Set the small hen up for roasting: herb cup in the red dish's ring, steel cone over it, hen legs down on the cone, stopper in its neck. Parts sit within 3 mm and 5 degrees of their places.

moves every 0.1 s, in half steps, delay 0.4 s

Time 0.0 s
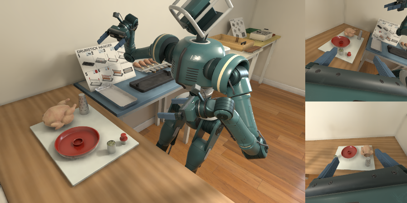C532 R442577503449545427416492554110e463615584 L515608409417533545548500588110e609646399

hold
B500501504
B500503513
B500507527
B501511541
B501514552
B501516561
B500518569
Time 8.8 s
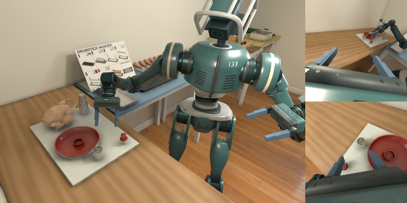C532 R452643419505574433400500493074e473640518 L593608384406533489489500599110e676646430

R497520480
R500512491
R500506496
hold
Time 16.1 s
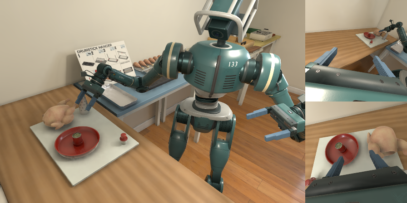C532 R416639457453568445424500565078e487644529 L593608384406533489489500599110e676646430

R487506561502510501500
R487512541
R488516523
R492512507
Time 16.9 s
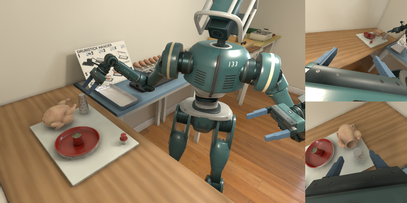C532 R410636489438569462448500585078e497645534 L593608384406533489489500599110e676646430

R494510494
R489520492
R483534489
R480544487
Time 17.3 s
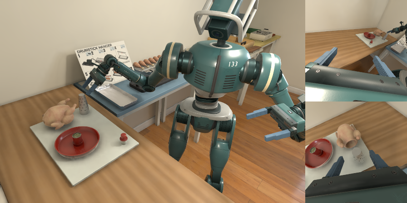C532 R410637489438569462448500585078e497646534 L593608384406533489489500599110e676646430

R477548488
R480544487
R485536490
R489528492
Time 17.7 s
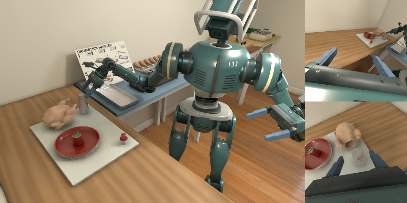C532 R407642487438569462448500585078e498647533 L593608384406533489489500599110e676646430

R491520495
R493514496
R496508498
hold
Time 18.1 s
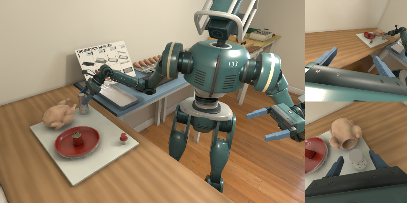C532 R403651484438569462448500585078e498649531 L593608384406533489489500599110e676646430

hold
hold
R500500500500500500460
R500500500500500500460
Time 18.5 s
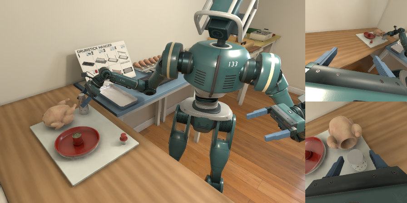C532 R402653484438569462448500585078e498649530 L593608384406533489489500599110e676646430

R500500500500500500460
R500500500500500500460
R500500500500500500460
R500500500500500500460
R500500500500500500490
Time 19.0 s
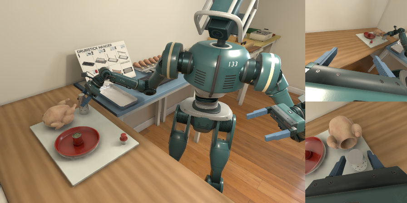C532 R402653484438569462448500585061e498649530 L593608384406533489489500599110e676646430

R500500500500500500490
R500494500500500500490
R500482500
R498464499
R498446499
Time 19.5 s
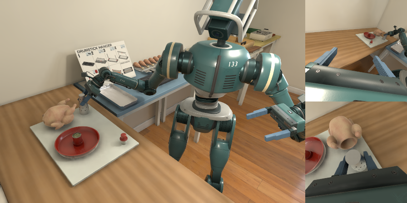C532 R402653484438568462448500585045e498649530 L593608384406533489489500599110e676646430

R500428496
R502412492
R504408477498498499500
R507408458498496499500
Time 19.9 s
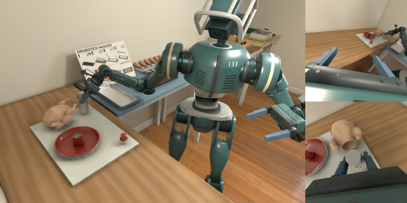C532 R401650484438568462448500585045e496648530 L593608384406533489489500599110e676646430

R511424438500494500500
R515444417500490500500
R519468403500488500500
R523482396500488500500
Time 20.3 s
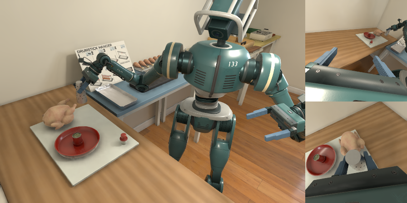C532 R402630480439569461447501585045e487642531 L593608384406533489489500599110e676646430

R523496396499490502500
R523504396499490502500
R522514398500488500500
R522522398500488500500
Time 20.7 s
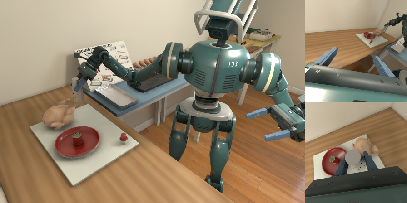C532 R406620462442569457441500581045e474635527 L593608384406533489489500599110e676646430

R520532404498490499500
R518538412497492501500
R515542426
R511542442
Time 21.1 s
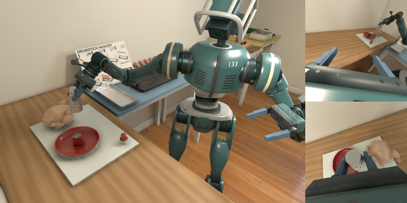C532 R410621443444569454436500577045e466630521 L593608384406533489489500599110e676646430

R508538461500498500500
R505534478
R503524490
R501512498
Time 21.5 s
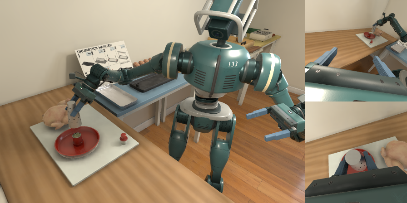C532 R414630423447569450432500573045e460626516 L593608384406533489489500599110e676646430

hold
R500500500
hold
hold
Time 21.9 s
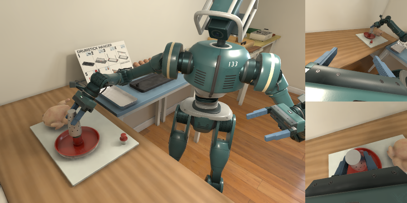C532 R415636418447569450431501573045e460626514 L593608384406533489489500599110e676646430

hold
R502510501498500499500
R504522500499500497500
R504534500
R502540501
R499538502
R500528500
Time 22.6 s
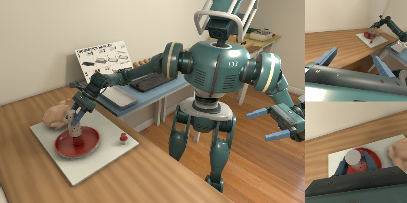C532 R415637418448569450431501573045e460627514 L593608384406533489489500599110e676646430

R501516498
R500508500
hold
hold
